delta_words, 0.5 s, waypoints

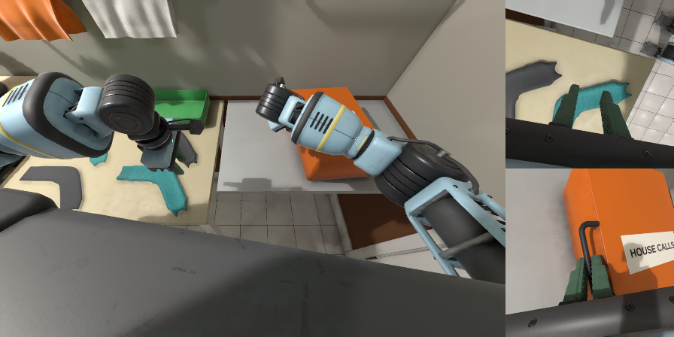R 146 402 449, 46 72 52, 82 -57 6, 8. L -198 381 258, 0 99 12, 2 12 -99, 30. Base. Head 9 57. Camera 1299, 0 84 54, 100 0 0

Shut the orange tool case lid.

R left 1 tipaway 0 open 15 L right 0 tipaway 0 B501500500 E500500
